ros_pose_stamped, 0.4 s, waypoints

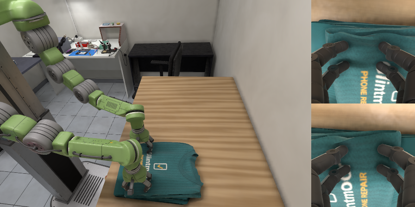R 627 -128 62, 0 0 -100, -97 -24 0, 45, tips 18 -31 147, 18 30 147, -18 30 147, -18 -31 147. L 578 55 62, 0 0 -100, 97 24 0, 45, tips 19 31 147, 18 -30 146, -18 -31 147, -18 31 146. Base. Camera 846 -420 809, -26 72 -64, 96 28 -7
right_pose: {position: {x: 0.6271, y: -0.1283, z: 0.0623}, orientation: {x: -0.788, y: 0.616, z: -0.001, w: 0.002}}
right_gripper: {position: 0.0447}
right_thumb: {thumb_x: 0.0184, thumb_y: -0.0305, thumb_z: 0.1468}
right_index: {index_x: 0.0184, index_y: 0.0302, index_z: 0.1465}
right_middle: {middle_x: -0.0184, middle_y: 0.0304, middle_z: 0.1466}
right_ring: {ring_x: -0.0184, ring_y: -0.0305, ring_z: 0.1468}
left_pose: {position: {x: 0.5776, y: 0.0553, z: 0.0622}, orientation: {x: -0.616, y: -0.788, z: -0.002, w: 0.001}}
left_gripper: {position: 0.0450}
left_thumb: {thumb_x: 0.0186, thumb_y: 0.0306, thumb_z: 0.1466}
left_index: {index_x: 0.0184, index_y: -0.0304, index_z: 0.1464}
left_middle: {middle_x: -0.0184, middle_y: -0.0306, middle_z: 0.1465}
left_ring: {ring_x: -0.0184, ring_y: 0.0307, ring_z: 0.1463}
base: {forward: 0.0000, left: 0.0000, turn_left: 0.000}

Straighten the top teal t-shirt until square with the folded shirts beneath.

right_pose: {position: {x: 0.6220, y: -0.1294, z: 0.0597}, orientation: {x: -0.788, y: 0.616, z: 0.001, w: 0.002}}
right_gripper: {position: 0.0488}
right_thumb: {thumb_x: 0.0184, thumb_y: -0.0319, thumb_z: 0.1471}
right_index: {index_x: 0.0184, index_y: 0.0329, index_z: 0.1474}
right_middle: {middle_x: -0.0184, middle_y: 0.0291, middle_z: 0.1466}
right_ring: {ring_x: -0.0184, ring_y: -0.0324, ring_z: 0.1474}
left_pose: {position: {x: 0.5733, y: 0.0559, z: 0.0584}, orientation: {x: -0.616, y: -0.788, z: 0.000, w: 0.003}}
left_gripper: {position: 0.0491}
left_thumb: {thumb_x: 0.0190, thumb_y: 0.0331, thumb_z: 0.1470}
left_index: {index_x: 0.0184, index_y: -0.0324, index_z: 0.1467}
left_middle: {middle_x: -0.0184, middle_y: -0.0311, middle_z: 0.1473}
left_ring: {ring_x: -0.0184, ring_y: 0.0330, ring_z: 0.1466}
